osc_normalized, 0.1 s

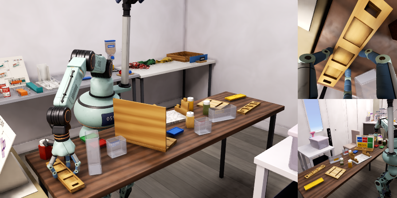R 450 -466 825, 0 0 -100, -1 100 0, 68, tips 0 -48 147, 33 21 146, -33 21 146. Base. Camera 1461 -816 1470, -74 59 -31, 63 78 -2

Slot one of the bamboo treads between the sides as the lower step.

[0.001, 0.000, 0.134, 0.000, 0.000, 0.000, 0.26, 0.000, 0.000, 0.000, 0.007, -0.002, 0.000, -0.006, -0.001, 0.000, 0.000, 0.000, 0.000]
